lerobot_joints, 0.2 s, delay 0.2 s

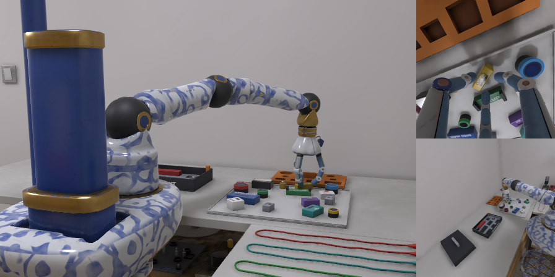R joints 15 77 -60 46 60 79 88, 582 -358 43, -1 1 -100, -80 -60 0, 39, tips 0 -27 147, 23 13 147, -24 14 147. Torso joints 527. Base. Camera -862 -522 401, 93 32 -15, 33 -94 -1
{"j1.pos": 15.2, "j2.pos": 77.5, "j3.pos": -59.8, "j4.pos": 46.1, "j5.pos": 59.7, "j6.pos": 79.1, "j7.pos": 88.0, "grip.pos": 27, "thumb_x.pos": 0.0, "thumb_y.pos": -27.5, "thumb_z.pos": 146.8, "index_x.pos": 23.4, "index_y.pos": 13.4, "index_z.pos": 146.6, "middle_x.pos": -23.9, "middle_y.pos": 13.8, "middle_z.pos": 146.7, "t1.pos": 527.1, "forward.pos": 0.0, "left.pos": 0.0, "turn_left.pos": 0.0}

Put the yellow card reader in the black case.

{"j1.pos": 15.0, "j2.pos": 78.2, "j3.pos": -59.2, "j4.pos": 46.7, "j5.pos": 59.9, "j6.pos": 77.8, "j7.pos": 87.5, "grip.pos": 19, "thumb_x.pos": 0.0, "thumb_y.pos": -21.5, "thumb_z.pos": 146.8, "index_x.pos": 19.2, "index_y.pos": 10.3, "index_z.pos": 146.7, "middle_x.pos": -18.9, "middle_y.pos": 10.8, "middle_z.pos": 146.7, "t1.pos": 527.1, "forward.pos": 0.2, "left.pos": -0.2, "turn_left.pos": 0.0}
